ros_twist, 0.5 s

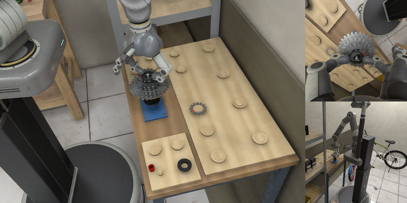R 429 18 958, 0 -1 -100, -83 55 0, 33, tips 0 -29 157, 30 107 170, 0 28 160, -30 108 169. Base. Camera 507 -669 1567, -8 68 -73, 99 0 -11

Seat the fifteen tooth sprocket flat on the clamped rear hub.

twist: {linear: {x: 0.000, y: 0.002, z: 0.008}, angular: {x: 0.00, y: 0.00, z: 0.00}}
gripper: {position: 0.018}
thumb: {thumb_x: 0.000, thumb_y: 0.000, thumb_z: 0.000}
index: {index_x: 0.000, index_y: 0.000, index_z: 0.000}
middle: {middle_x: 0.000, middle_y: 0.000, middle_z: 0.000}
ring: {ring_x: 0.000, ring_y: 0.000, ring_z: 0.000}
cmd_vel: {linear: {x: 0.000, y: 0.000}, angular: {z: 0.000}}
